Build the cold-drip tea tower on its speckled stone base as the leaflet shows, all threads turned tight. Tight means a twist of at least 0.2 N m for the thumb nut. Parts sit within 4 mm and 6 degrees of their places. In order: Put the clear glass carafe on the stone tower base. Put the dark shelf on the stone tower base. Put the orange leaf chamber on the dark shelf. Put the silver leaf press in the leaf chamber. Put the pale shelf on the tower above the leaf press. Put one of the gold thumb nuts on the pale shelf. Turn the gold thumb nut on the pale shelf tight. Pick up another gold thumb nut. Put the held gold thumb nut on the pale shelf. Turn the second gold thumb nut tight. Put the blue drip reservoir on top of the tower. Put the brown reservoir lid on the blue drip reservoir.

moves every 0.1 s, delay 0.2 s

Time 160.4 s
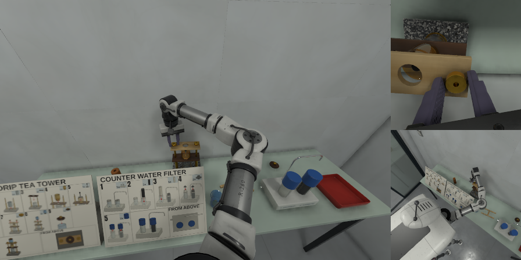C534 R473613381500600500406500465025e542565324

hold
R500500500500515500500
R501500500500532500500
R501500500500545500500
R501500500501552500500
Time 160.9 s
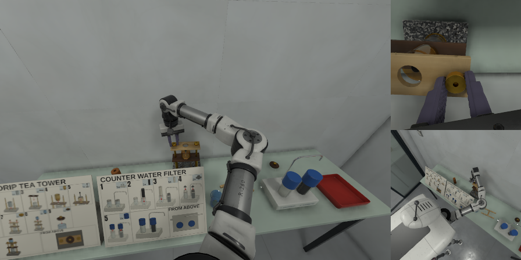C534 R473613381500600499402500480025e542565324

R501500500501555499500
R501500500500556499500
R501500500500557499500
R501500500500557499500
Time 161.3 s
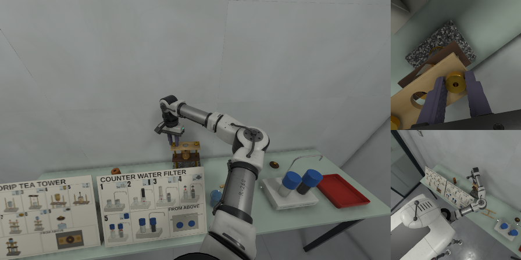C534 R473613381500600500415500553025e542562323

R501500500500557499500
R501500499500557499500
R501500499500557499500
R501500499500555499500
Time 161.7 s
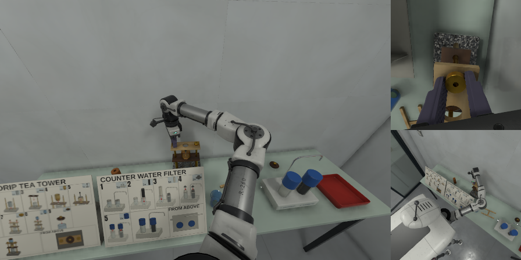C534 R473613381499600500483500599025e542558322

R501500500500548499500
R501500500500539499510
R501500500500523499500
hold
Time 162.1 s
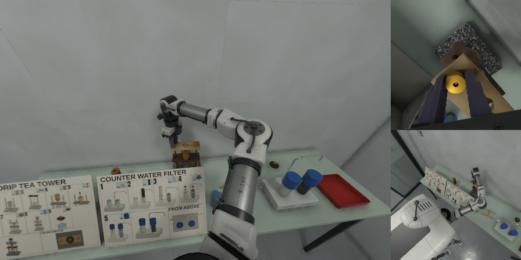C534 R473613381499600500555501584025e541555321

hold
R500500500500497500500
R500500500500485500500
R500500500500470500500
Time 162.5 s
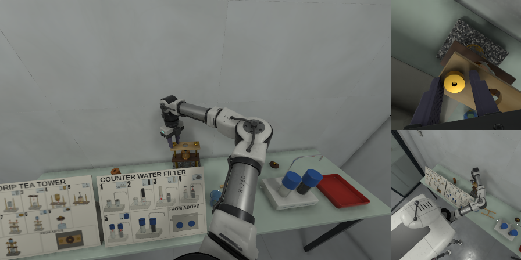C534 R474613381500600500565500576035e541555321

R500500500500456500500
R500500500500448500500
R500500500499444500500
R499500500499443500500
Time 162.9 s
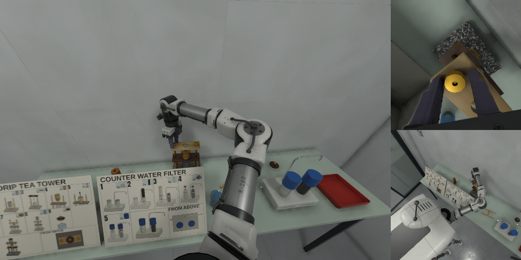C534 R474613381500600500521500598035e542558322

R499501500499443501500
R500500501500444501500
R500500501500444500500
R499500500500443500500
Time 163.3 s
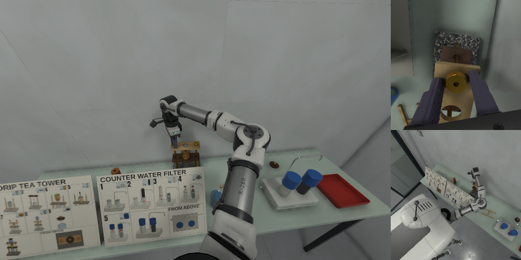C534 R474613381500600499441500581035e542562323

R499500500500443500500
R500500500499445500500
R500500500499452500500
R499500500500461500465
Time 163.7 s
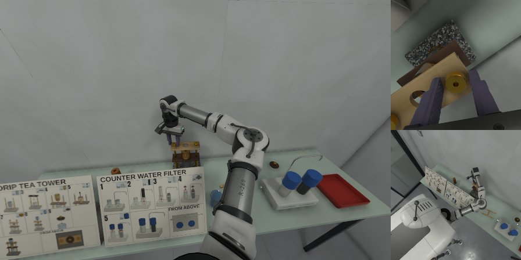C534 R473613381500600500401500511035e542564324

R499500500500477500500
hold
hold
hold
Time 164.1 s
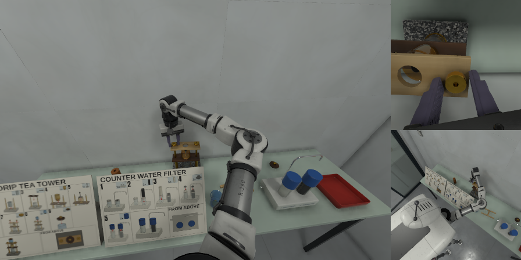C534 R473613381500600500406500465035e542565324

hold
hold
hold
R501500500500515500500
R501500500500532500500
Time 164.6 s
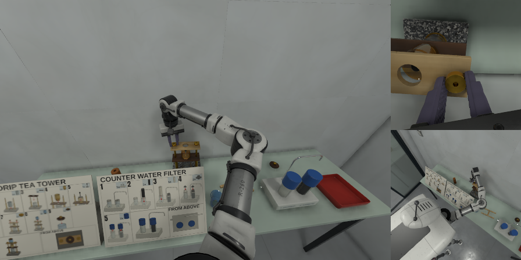C534 R473613381500600500406500465025e542565324

R501500500501545500500
R501501500501552500500
R501501500500555500500
R501501500500556500500
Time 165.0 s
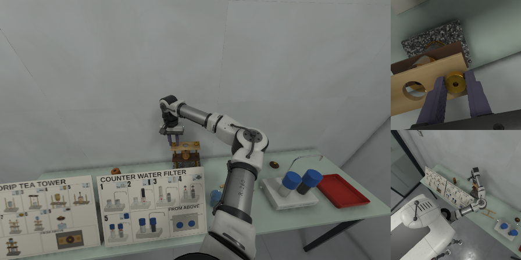C534 R473613381500600500403500525025e542564323

R501501500500557499500
R501501500500557499500
R501501500500557499500
R501501500500557499500
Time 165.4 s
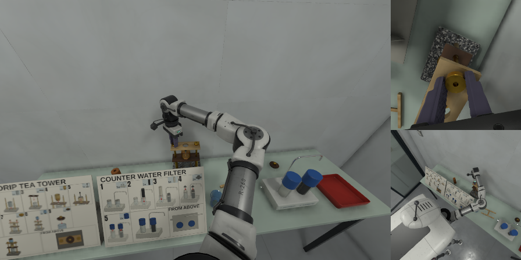C534 R473613381499600500453500588025e542561323

R501501500500557499500
R501501500500555499500
R501501500500548499500
R501500500500539499510
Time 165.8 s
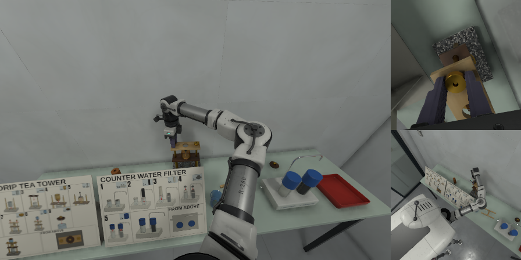C534 R473613381499600500534500594025e542557322

R501500500500523499500
hold
hold
hold
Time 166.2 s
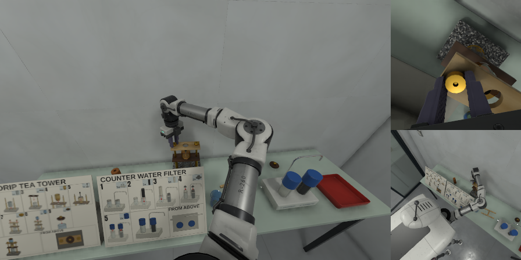C534 R473613381499600500566501575026e541555321

hold
R499500500500497500500
R499500500500485500500
R500500500500470500500
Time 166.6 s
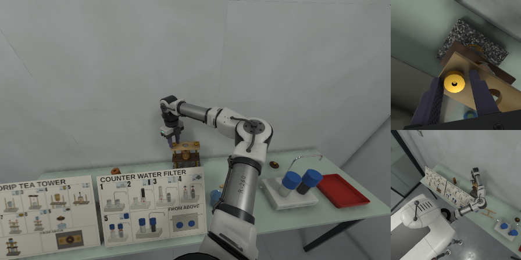C534 R474613381500600500564500577035e541555321

R500500500500456500500
R500501500499448500500
R500500500499444500500
R500500501500443501500
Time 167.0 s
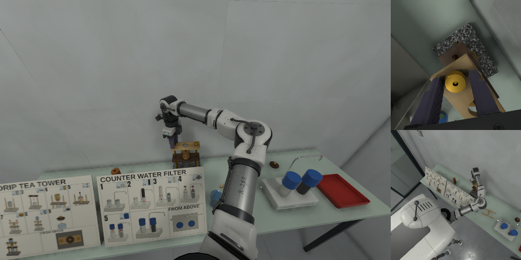C534 R474614381500600500511500599035e541558322

R500500500500444501500
R500500500500444500500
R499500500500443500500
R499500501499443500500
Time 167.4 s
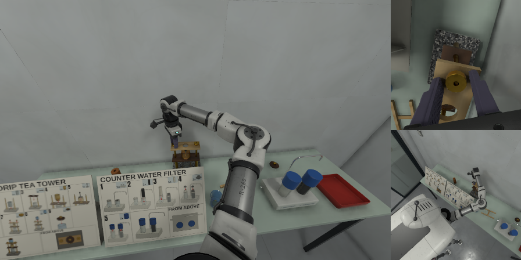C534 R474613381500600500434500575035e542562323

R500500500499444500500
R500501500500445500500
R500500500500451500500
R499500500500461500465
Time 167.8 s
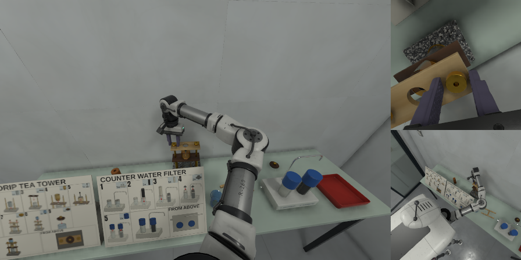C534 R473614381500600500400500501035e542565323

R499500500500478500500
R500500500500492500500
R500500500
hold
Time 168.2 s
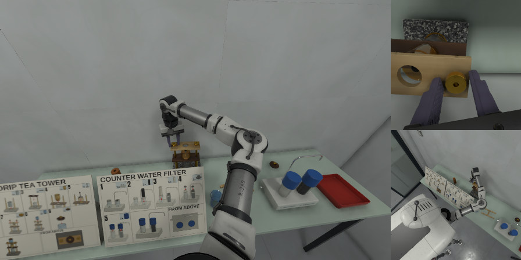C534 R473613381500600500406500465034e542566324

hold
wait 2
R500500500500515500500
R501500500500532500500
R501500500500545500500
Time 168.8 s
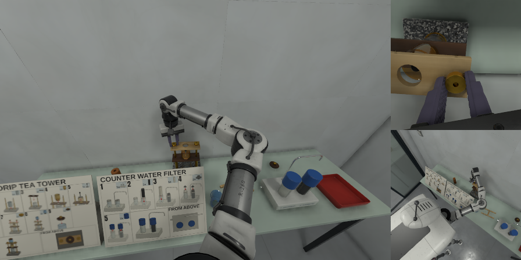C534 R473613381500600500406500467025e542565324

R501500500500552500500
R501500500500556500500
R501500500500557499500
R501500500500557499500
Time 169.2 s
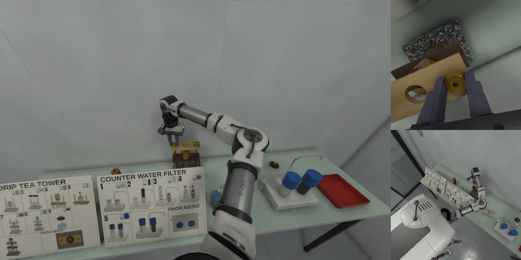C534 R473613381500600500406500534025e542563323

R501500500500556499500
R501500500500556499500
R501500499500557499500
R501500499500557499500
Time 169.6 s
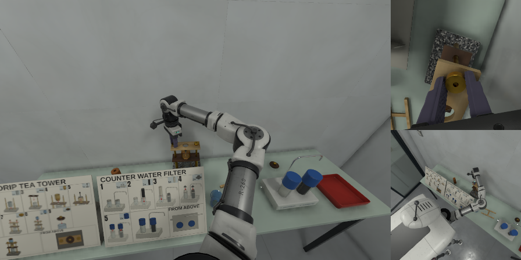C534 R473613381499600500462500593025e542560322

R501500499500556499500
R501500499500550499500
R500500500500540500500
R499500500500523500500
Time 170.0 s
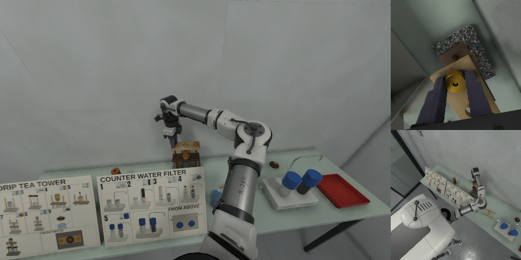C534 R474614381500600500541500591026e541556322

R500500501500510500500
hold
hold
R500500500500501500511
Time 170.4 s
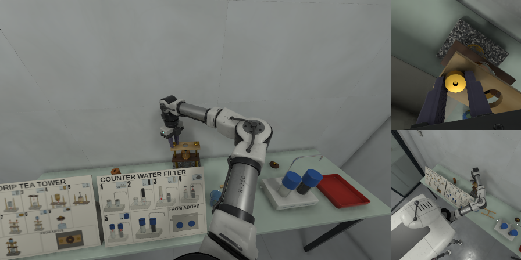C534 R473614381500600499565500576025e541555321

hold
hold
hold
hold
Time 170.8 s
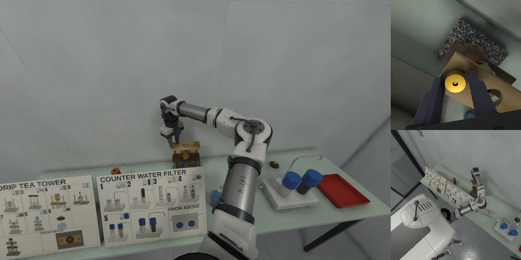C534 R474614381500600499565500576036e541555321

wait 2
R501487499
R504474497500500500540
R512466490500500500540
R520466482501500501540
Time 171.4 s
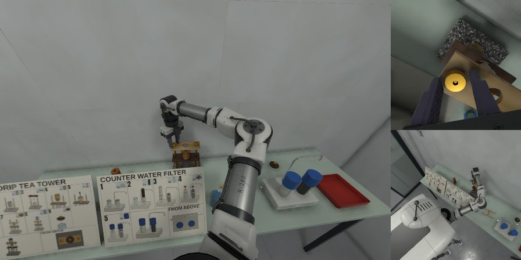C534 R474610380500600500566500576036e541552320

R528473475503500503540e537497475
R534482470504500505500e547507469
R537492468504500506500
R537498466504500506500
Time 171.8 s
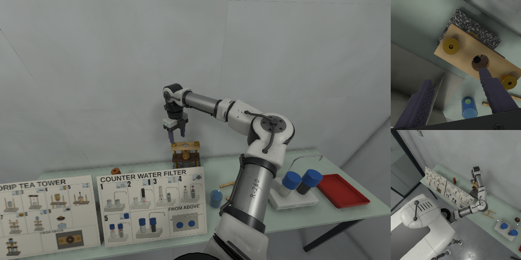C534 R483597372497600503566500576074e556550310

R537502466504500505500
R537504466504500505500
R537505466504500505500
R537506466503500505500
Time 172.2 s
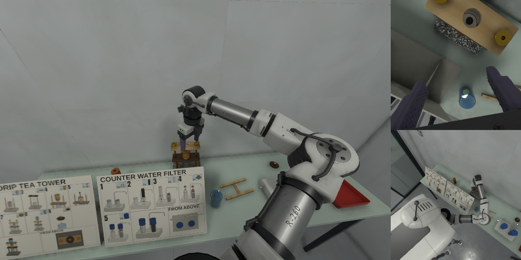C534 R499596358489599510566499575078e575554290

R536510467503500506500e529518443
R535516468504500506500
R532524471504500505500
R528531475503500504500
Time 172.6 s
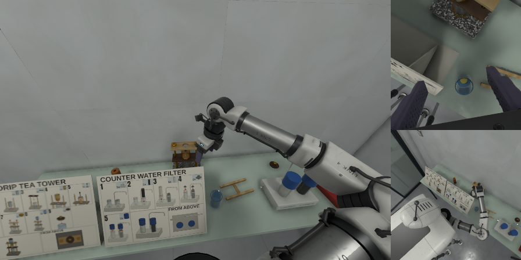C534 R515600343482597516566500575078e588562266

R522539480502500503500
R516545484
R510549490
R506551495
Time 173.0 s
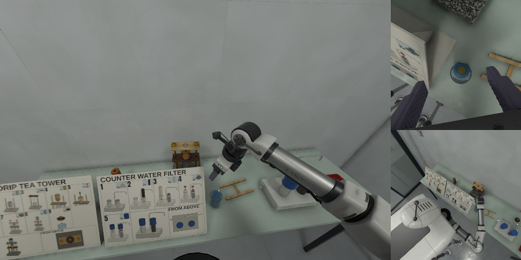C534 R526615333476595521566500575078e592577248

R502548498
R500543499
R500532499
R500521500
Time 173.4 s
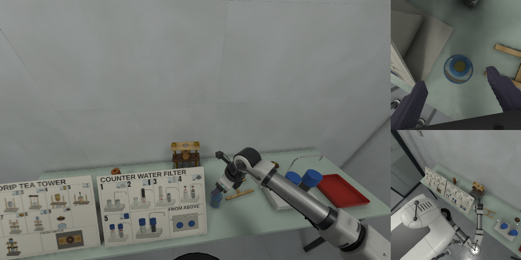C534 R528636331476595520566500575078e592587244

R500510500
hold
hold
hold
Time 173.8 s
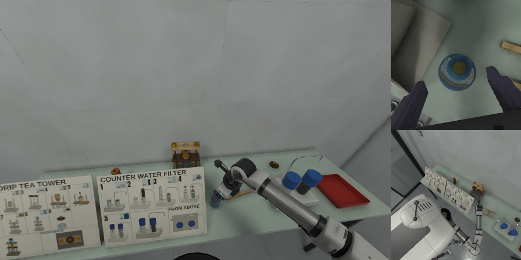C534 R528644331477595521566500575078e592590244

R499510502
R498520503
R497526503
R497525503
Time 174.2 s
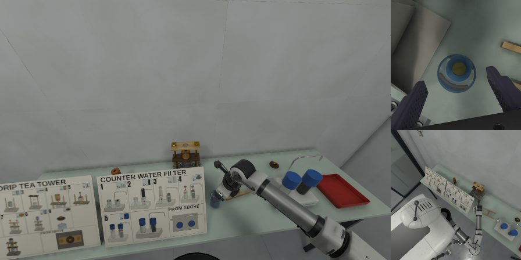C534 R528648332477595520566500575078e591592245

R497521503
R498516502
R500508501
R500503500
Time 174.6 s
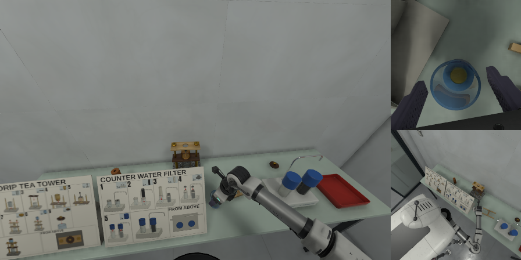C534 R527657333477595521566500575078e591596246

R500500500
R500500500500500500460
R500499500500500500460
R500500500500500500460
R500500500500500500460
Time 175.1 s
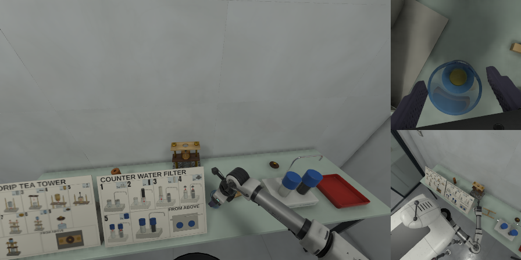C534 R527658333477595521566500575076e591596246

R500500500500500500460
R500500500500500500490
R500500500500500500490
R500500500500500500490
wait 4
R500487500e500497501
R500474500
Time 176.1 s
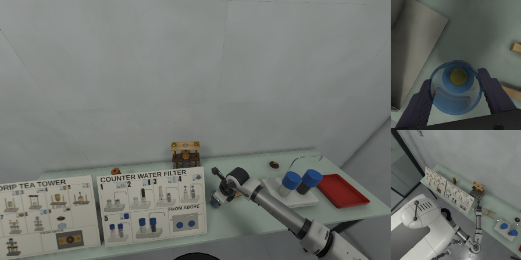C534 R527658333477595521566500575057e591596246

R500461500
R500454500
R500450501
R500449502
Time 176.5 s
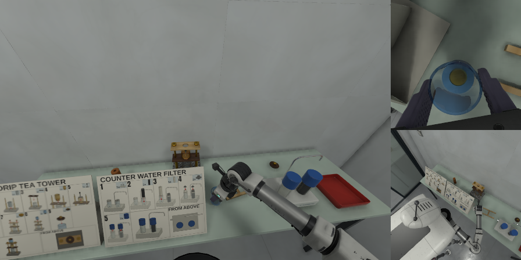C534 R527645333477595521566500575057e592589247

R500449506
R499450510
R497452515500502500500
R496455522500504500500
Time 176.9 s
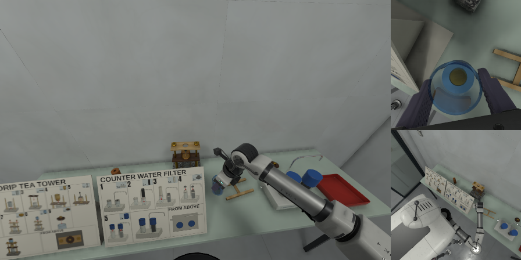C534 R527623335477595521566500575057e592578250

R495462531500506500500
R494468538500508500500
R491476543500510500500
R488481545501510499500
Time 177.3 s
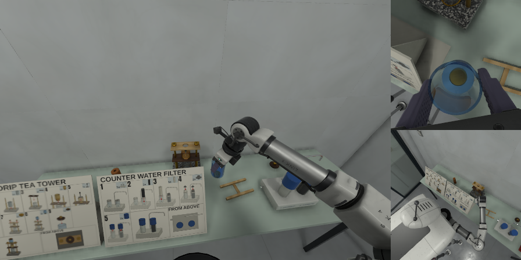C534 R525605345478595522571500571057e589566263

R482483544501510499500
R475482540501510500500
R467483534501510500500
R462483528501510500500
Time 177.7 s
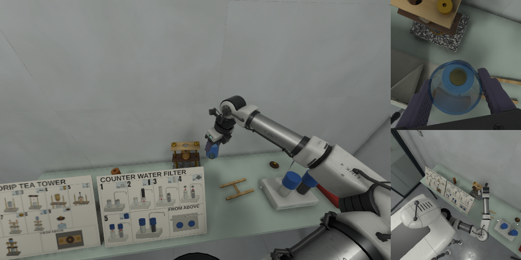C534 R518596364482595524580500559057e581557281

R458485523500510500500
R456489519500510500500
R459498515501509500500
R465507512501507500500
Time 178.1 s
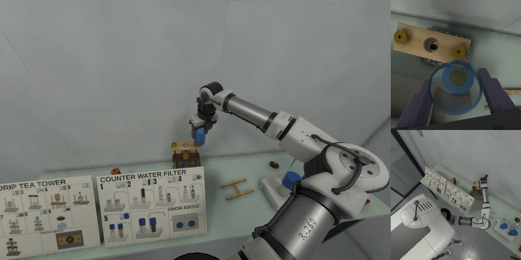C534 R501590375485595527588500547057e568549296

R479514507
R491515503
R498509501
R500503500
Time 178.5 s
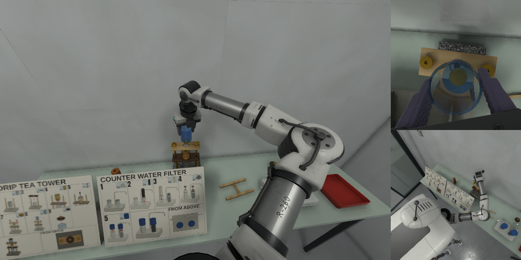C534 R489593380488595528592500540057e563548303

hold
hold
R499505504
R497510508
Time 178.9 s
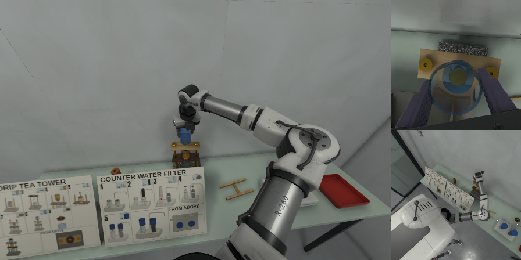C534 R489595380488595528592500540057e562549303

R497511507
R499510504
R500510501
R500510500
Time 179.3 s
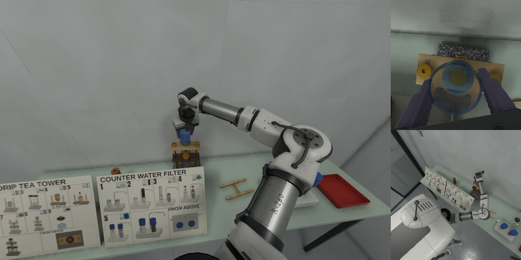C534 R488599383488595528592500540057e561551305

R500510500
R500509500
R500505499
hold
